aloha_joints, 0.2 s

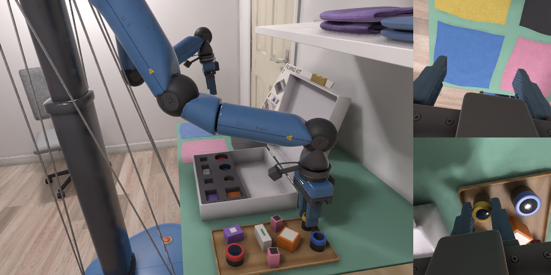R joints 22 19 62 0 -81 -22, 510 -387 41, 0 0 -100, 0 -100 0, 26. L joints 16 -9 126 2 -111 -15, 371 290 203, 10 0 -99, 0 -100 0, 94. Torso joints 795. Base. Camera 228 -870 517, 8 90 -43, 99 -12 -6
[0.271, -0.163, 2.201, 0.031, -1.937, -0.261, 1.00, 0.378, 0.333, 1.088, 0.000, -1.416, -0.383, 0.28, 0.795, 0.000, 0.000, 0.000]

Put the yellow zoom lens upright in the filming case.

[0.271, -0.163, 2.201, 0.031, -1.937, -0.261, 1.00, 0.378, 0.332, 1.094, 0.000, -1.421, -0.383, 0.24, 0.795, 0.000, 0.000, 0.000]
